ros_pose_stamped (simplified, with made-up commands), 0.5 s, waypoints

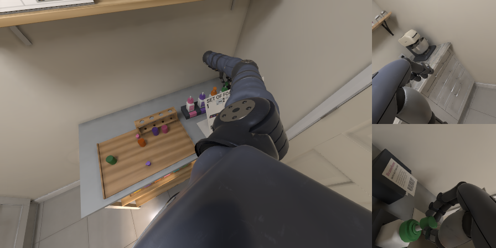R 290 -800 180, -34 0 -94, -58 -79 21, 13, tips 15 30 124, 23 59 125, 6 58 125, -10 43 56, -22 42 51. L 429 419 391, 32 11 -94, -88 -32 -34, 96, tips 15 12 123, 21 -106 124, 4 -106 125, -13 -107 122, -28 -104 102. Base. Head -54 55. Camera 92 -58 708, 34 -46 -82, -81 -59 0
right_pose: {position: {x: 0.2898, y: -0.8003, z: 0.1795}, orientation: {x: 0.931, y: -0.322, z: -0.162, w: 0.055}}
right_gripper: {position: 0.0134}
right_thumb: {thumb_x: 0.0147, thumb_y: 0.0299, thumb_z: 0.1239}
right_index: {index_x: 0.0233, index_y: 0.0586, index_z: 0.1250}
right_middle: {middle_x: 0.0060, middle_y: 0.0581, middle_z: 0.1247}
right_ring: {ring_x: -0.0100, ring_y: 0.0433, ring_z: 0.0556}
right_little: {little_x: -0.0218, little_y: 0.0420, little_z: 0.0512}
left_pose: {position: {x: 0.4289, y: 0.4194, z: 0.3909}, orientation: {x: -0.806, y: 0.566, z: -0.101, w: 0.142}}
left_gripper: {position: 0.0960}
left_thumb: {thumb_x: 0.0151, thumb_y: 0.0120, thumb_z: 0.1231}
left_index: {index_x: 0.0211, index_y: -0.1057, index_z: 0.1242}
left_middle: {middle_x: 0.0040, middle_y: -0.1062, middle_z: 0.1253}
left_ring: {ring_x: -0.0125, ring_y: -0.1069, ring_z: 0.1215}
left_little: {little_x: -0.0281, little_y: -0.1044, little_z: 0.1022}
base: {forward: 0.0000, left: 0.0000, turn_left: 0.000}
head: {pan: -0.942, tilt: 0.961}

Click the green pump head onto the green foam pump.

right_pose: {position: {x: 0.2891, y: -0.8002, z: 0.1757}, orientation: {x: 0.931, y: -0.322, z: -0.162, w: 0.055}}
right_gripper: {position: 0.0002}
right_thumb: {thumb_x: 0.0166, thumb_y: 0.0451, thumb_z: 0.1197}
right_index: {index_x: 0.0219, index_y: 0.0510, index_z: 0.1224}
right_middle: {middle_x: 0.0061, middle_y: 0.0509, middle_z: 0.1221}
right_ring: {ring_x: -0.0102, ring_y: 0.0436, ring_z: 0.0553}
right_little: {little_x: -0.0212, little_y: 0.0413, little_z: 0.0519}
left_pose: {position: {x: 0.4290, y: 0.4195, z: 0.3908}, orientation: {x: -0.806, y: 0.566, z: -0.101, w: 0.142}}
head: {pan: -0.941, tilt: 0.961}
